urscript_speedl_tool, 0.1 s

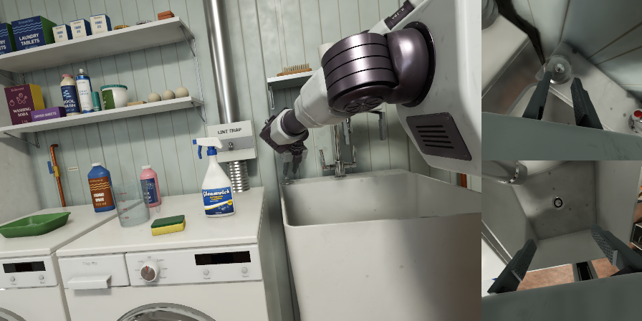R 411 69 827, 0 100 0, 99 0 -13, 104. L 197 203 1110, -15 83 54, 96 0 27, 36. Camera 562, -1 10 99, 99 13 0

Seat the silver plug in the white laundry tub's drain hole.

speedl(in_tool([0.000, 0.000, 0.000, 0.00, 0.00, 0.00]), a=5) # right
rq_move(0) # right
speedl(in_tool([0.019, -0.013, 0.091, 0.00, 0.00, 0.00]), a=5) # left
rq_move(167) # left
